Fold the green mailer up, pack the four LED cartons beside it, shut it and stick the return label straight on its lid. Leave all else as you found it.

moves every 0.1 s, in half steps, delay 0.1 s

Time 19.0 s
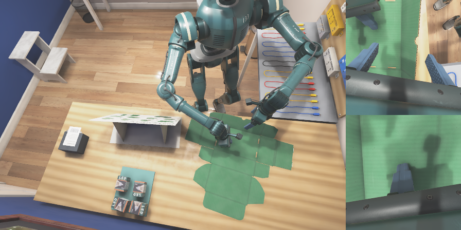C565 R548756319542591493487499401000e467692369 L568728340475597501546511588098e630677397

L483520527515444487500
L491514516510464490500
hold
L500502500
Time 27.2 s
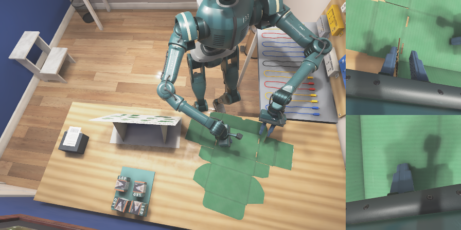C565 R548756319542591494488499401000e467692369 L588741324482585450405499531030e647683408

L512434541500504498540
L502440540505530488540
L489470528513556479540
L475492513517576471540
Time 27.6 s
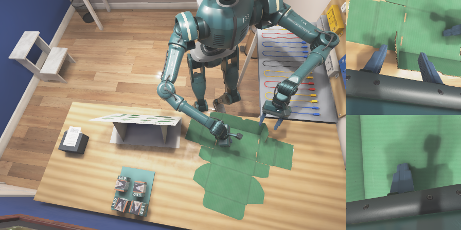C565 R548756319542591494488499401000e467692369 L590730332480587454409502542066e652678411

L470502509519584469539
L470506509519586469500
L470506509517586469500
L461508514515590477500
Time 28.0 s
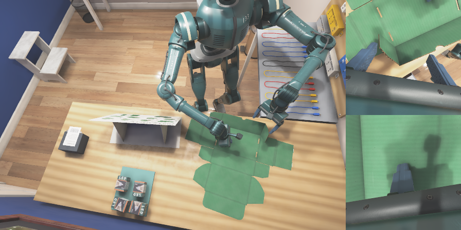C565 R548756319542591494488499401000e467692369 L584730334480596480452509587102e643674404

L451510520513592487500
L447512524512592495500
L449512524512586497500
L467508517508554498500
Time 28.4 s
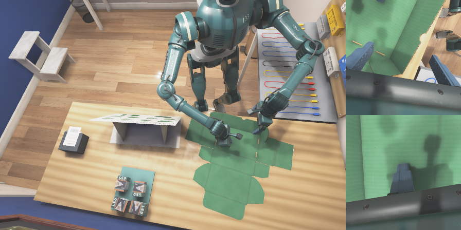C565 R548756319542591494488499401000e467692369 L573732339483599502518501598110e630674397

L488504505502520500500
hold
hold
L500536496
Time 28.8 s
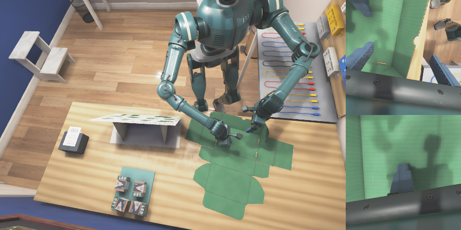C565 R548756319542591494488499401000e467692369 L570732340484598507534499594110e625675395

L502570496
L502584496
L502576496500500500487
L500548496
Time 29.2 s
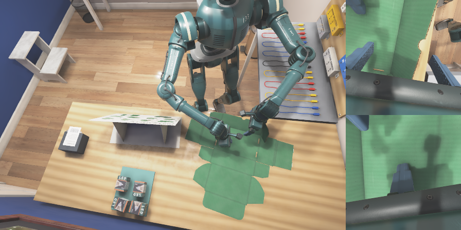C565 R548756319542591494488499401000e467692369 L570746340484598507534499594109e624680395

L498518494500500500478
L498502492
L498500494500500500482
L498500494
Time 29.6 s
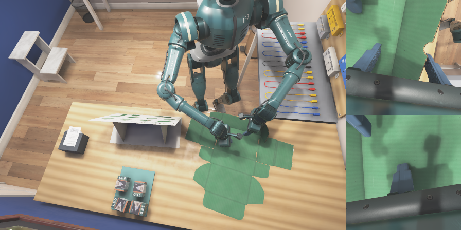C565 R548756319542591494488499401000e467692369 L570750339484599507534499594079e622684395

L498500494500500500482
L498502494
L498502492500500500482
hold
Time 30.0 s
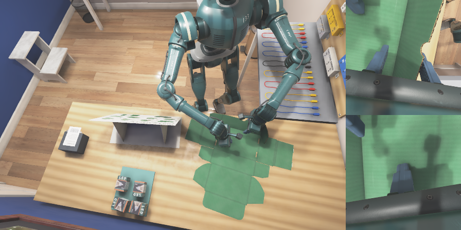C565 R548756319542591494488499401000e467692369 L570749338484599507534499594053e621683395

L498502492500500500482
L498504492
L498502494500500500482
L498502494
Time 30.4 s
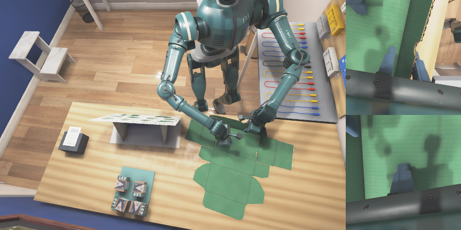C565 R548756319542591494488499401000e467692369 L570750337484599507534499594026e620683395

L498502492500500500485
L498502492
L498502494
hold
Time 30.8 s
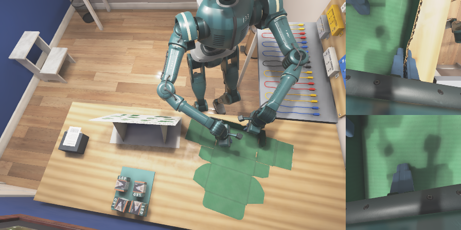C565 R548756319542591494488499401000e467692369 L569750336484599506534499594003e618683394

hold
L500502498500500500495
hold
hold
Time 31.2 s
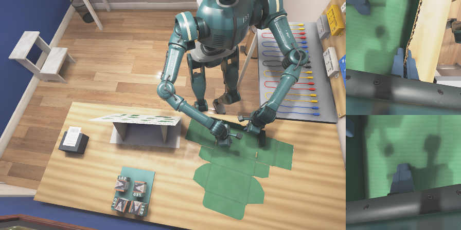C565 R548756319542591494488499401000e467692369 L569750336484599506533499594003e618683394

hold
R492474504502500502540
R486432499502500500540
R493400482504506494540
R503404474510514490540 L502498500
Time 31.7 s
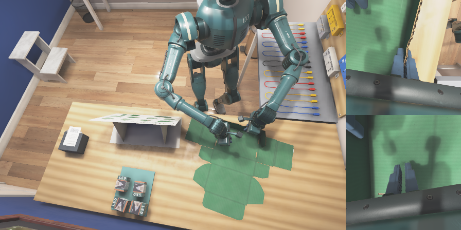C565 R546746319542591494487500401013e464689368 L569750335484599506534499594002e618683394

R518412459519524483540 L508478500
R530418445525530475540 L518456501502498500500
R535422439527534473540 L542452508500490500500
R537430440527536471540 L565460517500484500500
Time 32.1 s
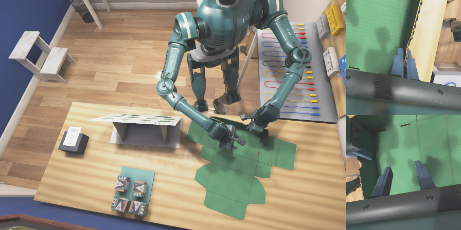C565 R550728309554584499470518406049e468683366 L572743336484599506532499595002e620681394

R539452438525534467535 L577466521500480502500
R537478442523530467500 L577466521500480502500
R520496461515520479500 L575464519500480500500
R507500486 L571464517500482500500
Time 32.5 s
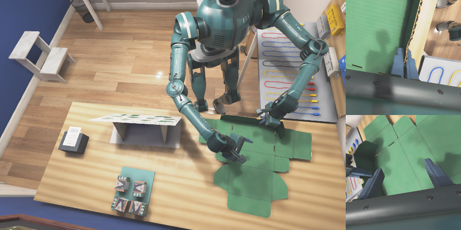C565 R558719297572570499457543421085e481683363 L588736340483598502518501598002e637677400

R500500498500502498500 L558454508500484500500
L546444498502488500500
L538440490502492500500
L538438490502492500500
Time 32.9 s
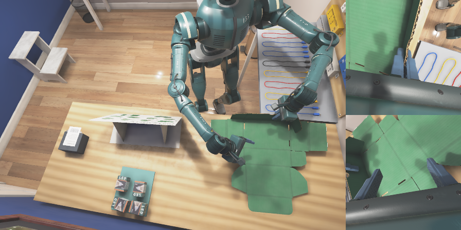C565 R558719296573569499456545422088e482683363 L600725341483599501508501600002e646672406

L536438492502490500500
L534444491502490500500
L522464493
hold
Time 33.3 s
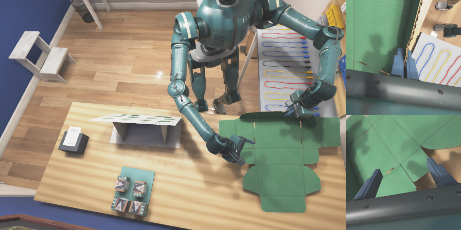C565 R558719296573569498456545422088e482683363 L608713339482598501501500600002e647666407

hold
hold
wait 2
L500500502
hold
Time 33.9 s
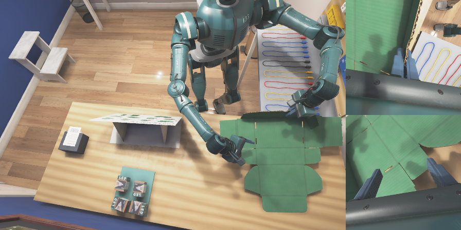C565 R558719296573569498456545422088e482683363 L608712339483599501501500600002e647665407

hold
hold
R500506490510520492500
R499514480523540485500
R497518478527548481500
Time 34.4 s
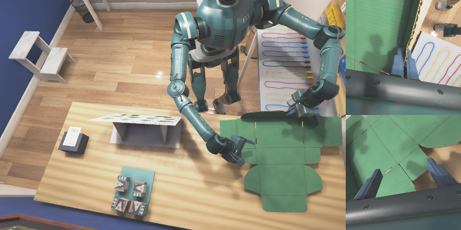C565 R558719295574567496453548426088e481684364 L608712339483598501501500600002e647665407

R497516478527548481500
R497516478527550481500
R499516478527550481500
R499518478527548481500e478508507
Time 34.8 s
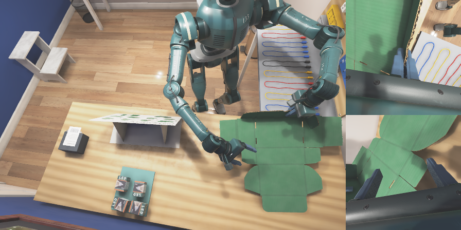C565 R558723290579559481439567458088e475689366 L608712339483598501501500600002e647665407

R499518478527548481500 Le498492498
R497518478529548481500
R499518478529548481500
R499520478527548481500
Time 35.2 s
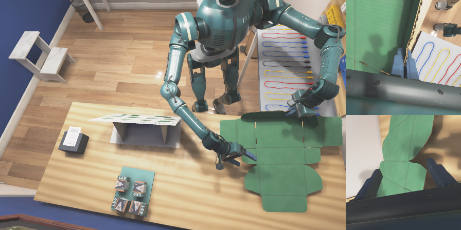C565 R557727286576553464441581495088e472691367 L608712339483599501501500600002e647664407

R501524480523542483500
R505538484514526491500
R511552488
R514560491
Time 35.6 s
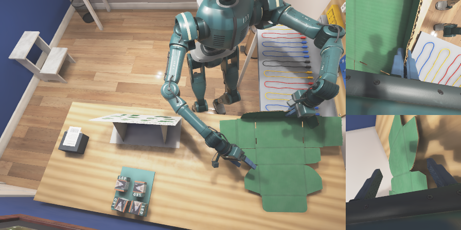C565 R558732281570552451454585523088e473690366 L608712339483599501501500600002e647664407

R519556489
R541536488
R567514489
R581502487498502500500
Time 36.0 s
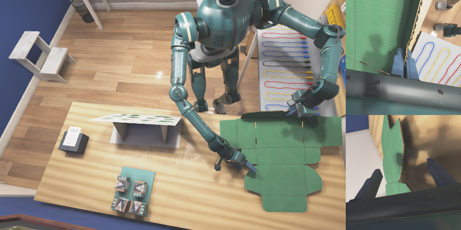C565 R563744279570552451453585524088e483698367 L608712339483599501501500600002e647664407

R577500485 L498504502
R548500490 L493532516492502502500
R524500499 L487562531484506505500
L488578540482506505500
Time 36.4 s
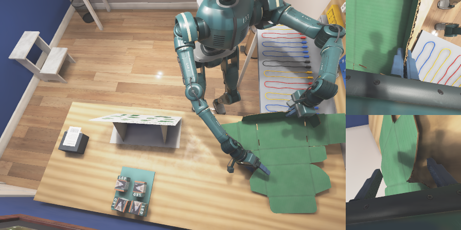C565 R577744277570552451453585524088e502697368 L609715340485599498499502600003e649665408

L488578540482506503500
L488578542482508503500
L490578542482508503500
R502496500 L494576536478506501500
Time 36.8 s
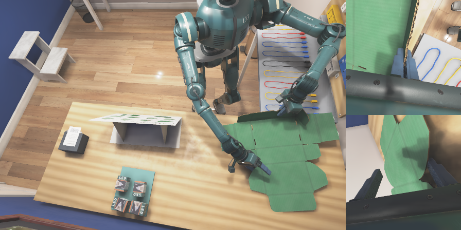C565 R577745277570552451453585524089e503697368 L607731348484597482499518598003e659674418

L497572530472506501500
L497568524464506500500
L499560518460506498511
L497536512474506499500
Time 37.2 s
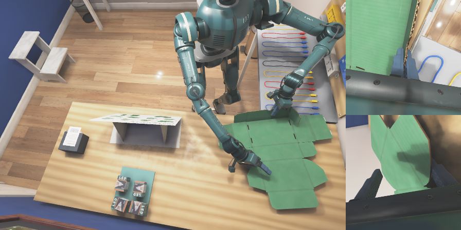C565 R577744277569552450454585524089e503697368 L606746354483591461499539592003e666682429

L500516506
hold
L502502500500500498513
L502500500
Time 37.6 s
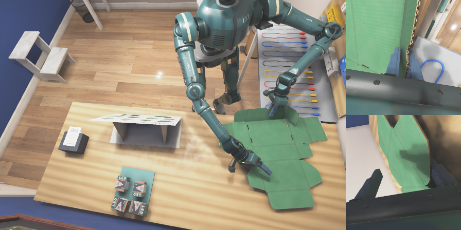C565 R577744277570552450454585524088e503697368 L605751356482585451501550587014e668686433

L500500500504500500518
L500500496512500501500
L500500492518500499519
L500500492522500499500
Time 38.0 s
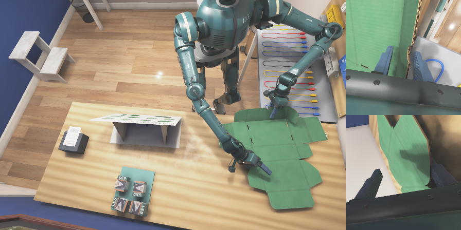C565 R577744277570552450454585524088e503697368 L605751355482587454501547588040e667685432

L500502492524500499518
L500500492522500499500e481484467
L498502492522500501518
L500504492524500501500
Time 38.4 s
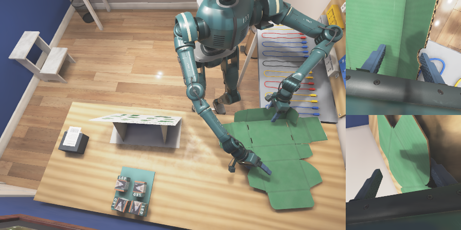C565 R577744277570552450454585524088e502697368 L606751354483594469502531595067e664683425

L500508492528500499518
L498510492528502499500
L498512492528502499518
L500512494528500499500
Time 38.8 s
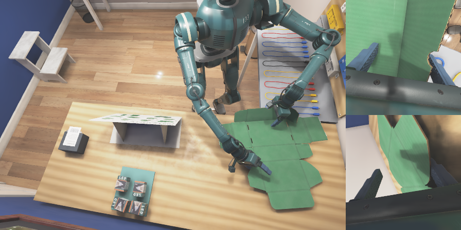C565 R577744277570552450454585524088e502697368 L605753352483598489502512599094e658682417

L500514494526500499500
L500522496516500499500
L500530498
L500526502
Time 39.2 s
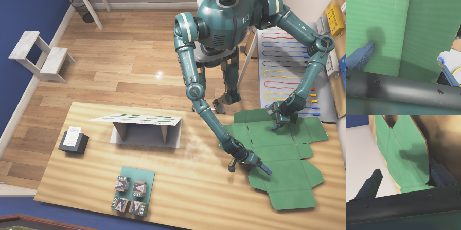C565 R577744277569552450454585524089e502697368 L605756350483598506502494600108e651684411

hold
hold
hold
R518488503486486503500
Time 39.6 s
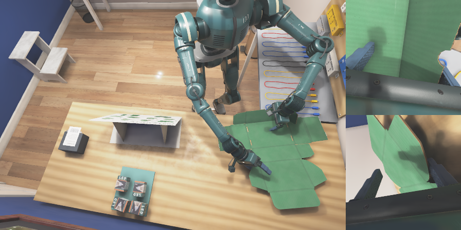C565 R577744277570552450454585524089e502697368 L605757350483599504502496600108e651685411

R536476506470472507500
R544470510462468508500
R544468512462468506489
R531466519460470502500
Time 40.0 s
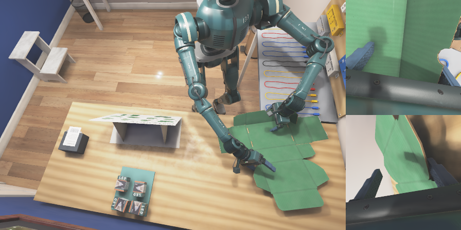C565 R582741278575546453448585501089e506698368 L606757349484599503501497600108e651685411

R521462531458470498476
R508462540454472496500
R506460544452474492500
R502462550448474488500
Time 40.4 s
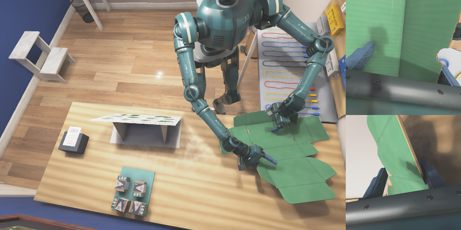C565 R585734283583534457449578464065e499703369 L606757349484599502501498600109e651684411

R496460554445474486485
R492462556443472486500
R490464554440470487482
R488468554442466489500
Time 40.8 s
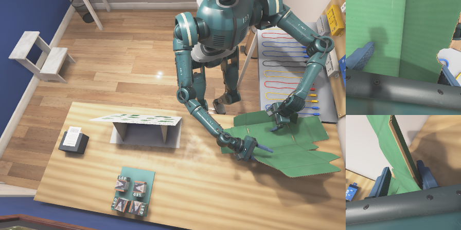C565 R583727293593511464465560428050e490714375 L606757349484599503501498600108e651684411

R488472556444464492500
R488474554448462500500
R486474549451462512490
R488470538461466528500
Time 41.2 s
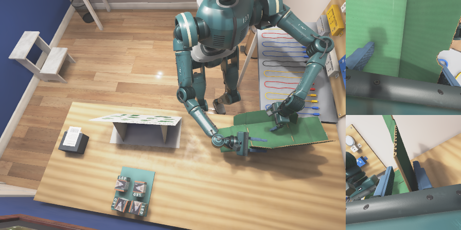C565 R580721305599497488489526404038e490717377 L605757350483599503502497600108e651685411

R493472528472472545489
R501476518480482555500
R510478510483490561493
R522480503483498559500
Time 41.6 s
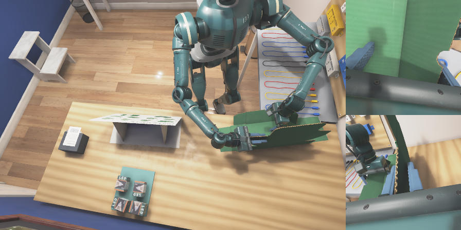C565 R579714311596525507506503400018e484706370 L605757350483599504502497600108e651685411

R528478495482502549487
R520488495489500530500
hold
hold
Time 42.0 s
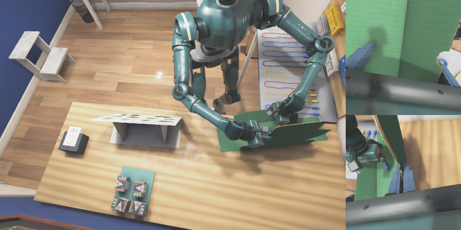C565 R583710311582558502507493401003e488691365 L605757350483599503502497600108e651684411

R502502502
R502502506498500500500
R504504510494500500500
hold
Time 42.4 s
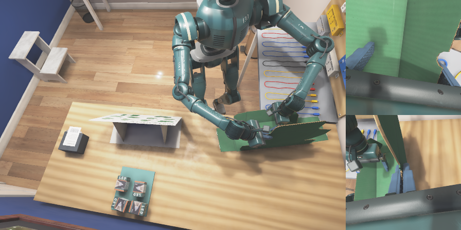C565 R583710311582558501507492401002e487691365 L605757350483599503502497600108e651684411

R504504504
hold
hold
L504478502
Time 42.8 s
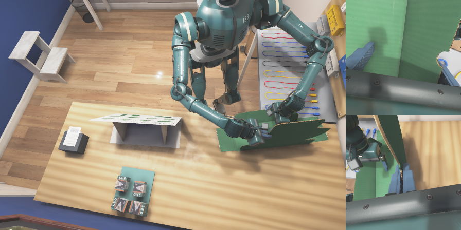C565 R582710312582557500507489401002e485692365 L605757350483599503502497600108e651684411

L508438498506502500460
L510406490502502502460
L508400492498502506460
L512396493491502514460
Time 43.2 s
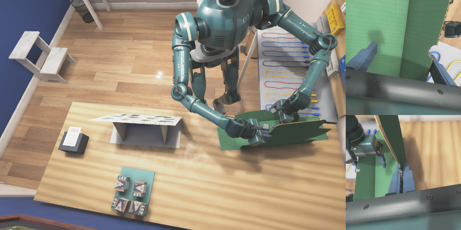C565 R583710312582557500507490401002e485692365 L607746349483598505503495600093e652679411

R496502500 L517398489483506519460
R474502501 L525434477469518525460
R448502500 L530474465455530528460
R434502499500498502500 L534494459449534528460
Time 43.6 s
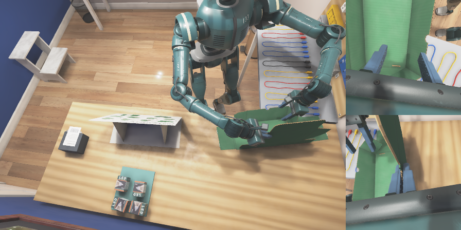C565 R581710313582557500507490401002e484692365 L610726346470595493509510599057e659674417

R436502501 L534498457447534528460
R436502501 L530512449449530526461
R436500499498498502500 L527530439449526524500
R436502499 L521552429451522520500
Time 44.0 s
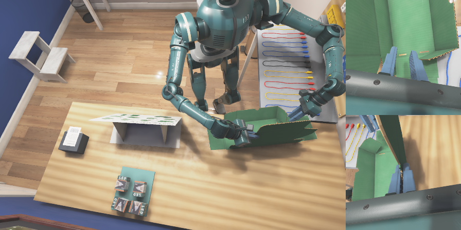C565 R567710312582557501507491401002e473694367 L617726337447579470526549583021e664683426

R436502499 L517564427455516516500
R436500501500498502500 L510546452472508511500
R440502501 L503518482
R464500502
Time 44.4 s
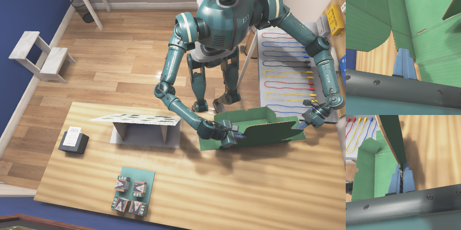C565 R553710312582557501508490401002e463694370 L621737323434561456527574562000e657696422

R488500499498498504500
hold
R500502500
L498504498498500500500
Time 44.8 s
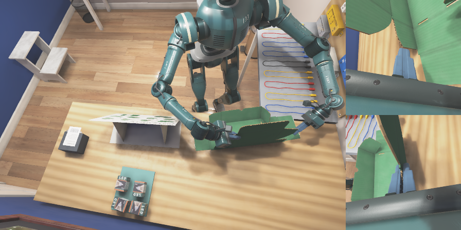C565 R548710312582557502509490401002e460694371 L621737323434560455527575561000e657696422

R500502500500500502500 L495518476492504498500
L492536454484510495500
L484544447482510495500
L480544457486508495500
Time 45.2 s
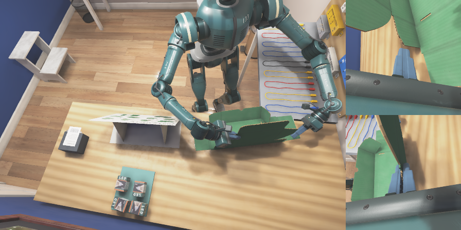C565 R548710312582557502509490401002e460694372 L620741318433559454530578555000e652698417

L469540477492504496500
L460534494496502498500
L471522525
L486508549
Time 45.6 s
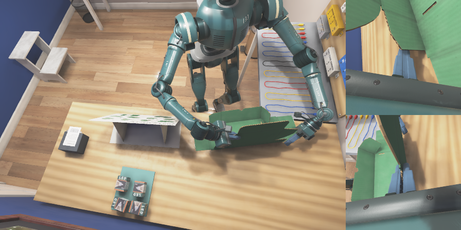C565 R548710312582557502509490401002e460694372 L614750313432557453534580549000e642702411

L487504562498500498500e563506563
L477502559496504494500e554498554
L464504550493510486500
L454508542487514477500
